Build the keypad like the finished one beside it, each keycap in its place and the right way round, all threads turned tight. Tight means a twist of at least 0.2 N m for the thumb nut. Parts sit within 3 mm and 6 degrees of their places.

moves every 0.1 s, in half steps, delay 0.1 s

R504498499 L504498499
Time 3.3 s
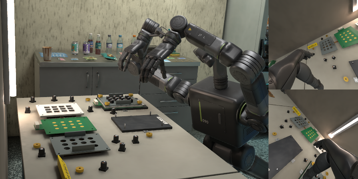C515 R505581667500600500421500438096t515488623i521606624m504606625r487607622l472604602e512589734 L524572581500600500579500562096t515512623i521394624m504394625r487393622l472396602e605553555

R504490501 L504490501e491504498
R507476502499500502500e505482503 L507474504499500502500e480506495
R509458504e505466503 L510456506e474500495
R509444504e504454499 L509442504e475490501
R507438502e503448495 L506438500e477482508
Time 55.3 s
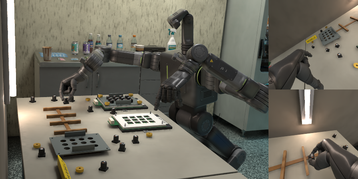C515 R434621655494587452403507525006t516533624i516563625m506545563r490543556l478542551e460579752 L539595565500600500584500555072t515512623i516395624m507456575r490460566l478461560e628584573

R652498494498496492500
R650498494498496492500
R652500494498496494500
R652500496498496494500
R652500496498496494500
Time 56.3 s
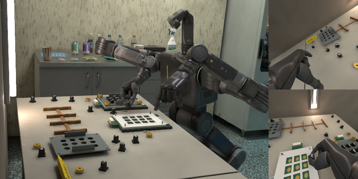C515 R509621652504585447403516519006t516533624i516563625m506545563r490543556l478542551e469559713 L539595565500600500584500555072t515512623i516395624m507456575r490460566l478461560e628584573

R603528499498498494500e568466401
R562544500e545492430
R526536503
R509516502
R501500502
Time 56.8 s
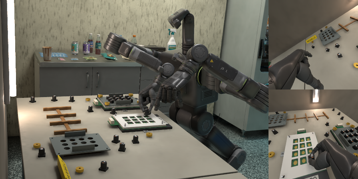C515 R524628652506584446403519518006t516533624i516563625m506545563r490543556l478542551e479557698 L539595565500600500584500555072t515512623i516395624m507456575r490460566l478461560e628584573

hold
hold
hold
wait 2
Rt503513496
hold
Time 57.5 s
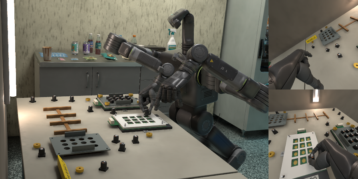C515 R524628652506584447403519518006t516533624i516563625m506545563r490543556l478542551e479557698 L539595565500600500584500555072t515512623i516395624m507456575r490460566l478461560e628584573

hold
hold
hold
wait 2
R499504502500498500500
R499510502
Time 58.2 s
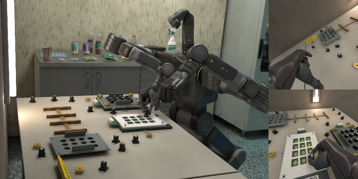C515 R524628652506584447403519518006t517533624i516563625m506545563r490543556l478542551e479557698 L539595565500600500584500555072t515512623i516395624m507456575r490460566l478461560e628584573

R497510503
R495504505
R497502505504500507500
R502504501508500514500e521510469
R512506497511500524500e533528445
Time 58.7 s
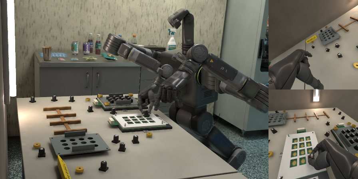C515 R523630652504585448403516518006t517533624i516563625m506545563r490543556l478542551e481558696 L539595565500600500584500555072t515512623i516395624m507456575r490460566l478461560e628584573

R514506496512500528500e538536442 Le506498500
R510502497510500520500e528522459
Rt500513496i501486495e516508483
R501500504
hold
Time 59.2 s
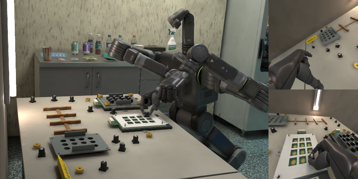C515 R524631651491589455402500518006t516533624i515563625m507545563r490543556l478542551e486563688 L539595565500600500583500555072t515512623i516395624m507456575r490460566l478461560e628583573

hold
hold
hold
hold
hold
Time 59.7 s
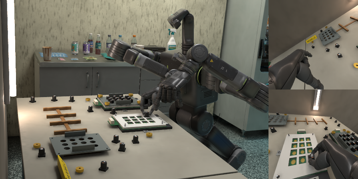C515 R524631651491589455402500518006t516533624i515563625m507545563r490543556l478542551e486563688 L539595565500600500584500555072t515512623i516395624m507456575r490460566l478461560e628583573

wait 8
Rt501512496i502487496
R501500502t501506498i501494498e498506499
Rt500499500i500501500e497518497
hold
Rt500498500i500501500
Rt500498500i500502500
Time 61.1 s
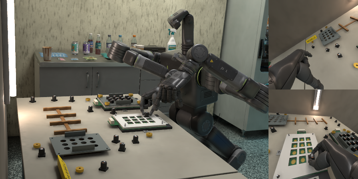C515 R524632651492589455402500518009t516531624i515565625m507545563r490543556l478542551e485565688 L539596565500600500584500555072t515512623i516395624m507456575r490460566l478461560e628584573

R501494504t500497500i500503500
R501468504t500493500i500505500m500499504r500499502l500499501
R495442504i500503500m500500506r500498506l501498505
R472448510504500499500i500502500m500500506r500499504l500498504
R443476520510498499500m500500506r500499503l501498504e465462561
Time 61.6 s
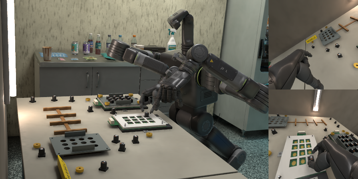C515 R524624651492589455402500518018t516524624i515570625m507544568r490541560l478540554e483560692 L539595565500600500584500555072t515512623i516395624m507456575r490460566l478461560e628584573

R411496531518498497500m500500502r500498504l501499504e459432594
R388496537522496496500m500500502l501500504e464420618
R376496540524498496500m500500502e452452629
R376494540524496496500m500499503r500500502e455488622
R374498541524496498500m500500502r500501501l500500501
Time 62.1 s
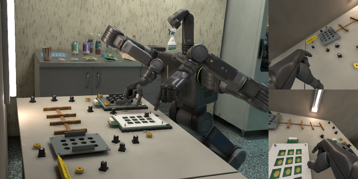C515 R499623659495595470401500516019t516523624i515570625m507544572r490539564l479539559e471549720 L539595565500600500584500555072t515512623i516395624m507456575r490460566l478461560e628583573

R374496541524496498500r500501501
R374498541524498498500r500501501
R376496540524496498500
R378500540524496498500
R386508537524496498500
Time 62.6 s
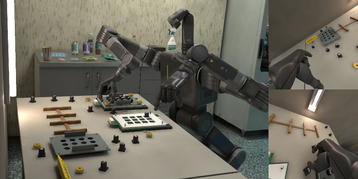C515 R468623670499600490401501513019t516523624i515570625m507544574r490540566l479539560e466552743 L539595565500600500584500555072t515512623i516395624m507456575r490460566l478461560e629583573

R421528528516498500500
R457542516
R485532506
R497512503
hold
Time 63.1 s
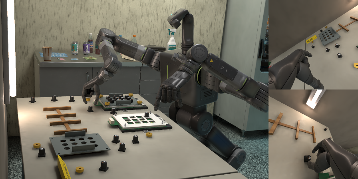C515 R453630675500600500401500512019t516523624i515570625m507544574r490540566l479539560e464557746 L539596565500600500584500555072t515512623i516395624m507456575r490460566l478461560e629583573

R505498503500500500500
R502498501
hold
hold
hold
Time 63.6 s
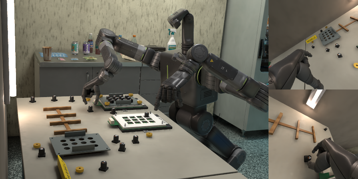C515 R453630674500600500401500512019t516523624i515570625m507544574r490540566l479539560e464557746 L539595565500600500584500555072t515512623i516395624m507456575r490460566l478461560e629583573

hold
R501510504500498500500t500503500i500497500
R501522502t499509500i500491500
R501528502500498500500t500503500i500498500
R499522502t500507498i501493498m500500499r500500498l500500498
R501514504500498500500t500502500i500497500m500500501r500499500l501500500
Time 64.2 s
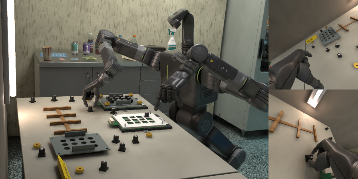C515 R453634674500600500401500510011t515529624i515565625m507544574r490540566l479539560e463559745 L539595565500600500584500555072t515512623i516395624m507456575r490460566l478461560e629583573

Rt500502501r500500501
Rt500501500i500499500r500500501
R499494502t500507498i501494498m500500497r500501498l500500498
R499476502t501512496i502489496r500500497
R501452502r500500497l500500497
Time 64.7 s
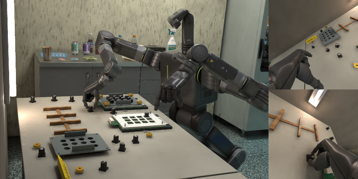C515 R453635675500600500400500510007t515531624i516563625m507544573r490540565l479539559e463559745 L539595565500600500583500555072t515512623i516395624m507456575r490460566l478461560e629583573

R501442504t501513496i502488496m500500497r500500497l501500497
R501446502m500500497r500500497
R501466502m500500497r500500497l501501498
Rm500500497r500500497l500500498
hold
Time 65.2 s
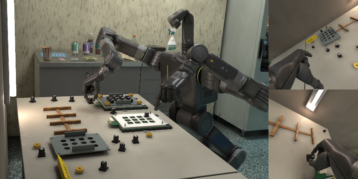C515 R453624675500600500400500510006t515532624i516562625m507544568r490540560l479540555e465555747 L539595565500600500583500555072t515512623i516395624m507456575r490460566l478461560e629583573

Rm500500497r500501497l500500498
hold
R502496501500498500500m500500497l500501498
R514486492499484498500
R531474477501468496500m500501498r499501499l500501499
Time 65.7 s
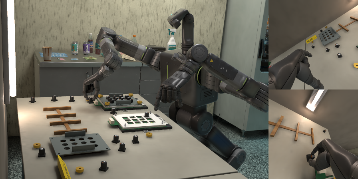C515 R454624674501600500400501506006t515532624i516562625m507544564r490541557l479540552e465554748 L539595565500600500584500555072t515512623i516395624m507456575r490460566l478461560e629583573

R562478454502450493500
R589488430504438493500
R606498417504430491500t502512496r500502499l500501500
R609498412504430491500e507492434
R609498414503430489500
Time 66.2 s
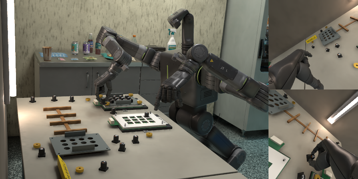C515 R475621657506600506411508456007t515532624i516562625m507545563r490543556l478542551e466552738 L539596565500600500583500555072t515512623i516395624m507456575r490460566l478461560e629583573

R609498414503428489500
R611498414503428489500
R611498414503428489500
R606502417503428489500
R596508426503430489500
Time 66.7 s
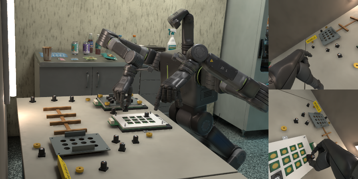C515 R503621635509599515454517413007t516532623i516562625m507545563r490543556l478542551e469555717 L539595565500600500584500555072t515512623i516395624m507456575r490460566l478461560e628583573

R570526446502450491500e516528438
R540542471e513526455
R516536489
hold
hold
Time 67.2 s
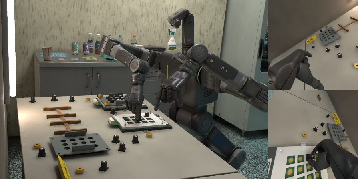C515 R513628627509598518475520405007t516532623i516562625m507545563r490543556l478542551e472561708 L539595565500600500584500555072t515512623i516395624m507456575r490460566l478461560e628583573

hold
hold
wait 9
R499500502501500502500
R499506502
R499510502
